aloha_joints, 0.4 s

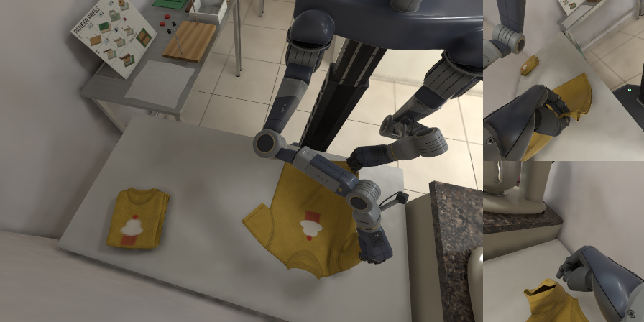R joints 5 62 -72 74 41 -56 40, 555 130 188, 0 22 -98, 87 49 11, 0, tips 14 64 114, 21 48 122, 3 50 123, -12 50 122, -28 51 109. L joints -41 -4 34 134 43 -114 -54, 253 77 177, 0 -1 -100, -9 100 -1, 1, tips 15 -41 123, 21 -56 125, 4 -57 124, -12 -52 121, -28 -55 109. Torso joints 631. Base. Camera 711 -236 943, -42 -13 -90, -25 97 -3
[-0.712, -0.071, 0.595, 2.342, 0.757, -1.989, -0.936, 0.01, 0.015, -0.041, 0.123, 0.021, -0.056, 0.125, 0.004, -0.057, 0.124, -0.012, -0.052, 0.121, -0.028, -0.055, 0.109, 0.094, 1.079, -1.255, 1.299, 0.709, -0.984, 0.701, 0.00, 0.014, 0.064, 0.114, 0.021, 0.048, 0.122, 0.003, 0.050, 0.123, -0.012, 0.050, 0.122, -0.028, 0.051, 0.109, 0.631, 0.000, 0.000, 0.000]

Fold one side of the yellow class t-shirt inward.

[-0.710, -0.095, 0.585, 2.333, 0.757, -1.958, -0.947, 0.00, 0.016, -0.047, 0.121, 0.021, -0.051, 0.123, 0.004, -0.056, 0.124, -0.012, -0.052, 0.121, -0.028, -0.055, 0.109, 0.094, 1.070, -1.262, 1.292, 0.703, -0.970, 0.701, 0.00, 0.020, 0.078, 0.103, 0.019, 0.033, 0.114, 0.005, 0.044, 0.119, -0.012, 0.050, 0.122, -0.028, 0.051, 0.109, 0.671, 0.000, 0.000, 0.000]
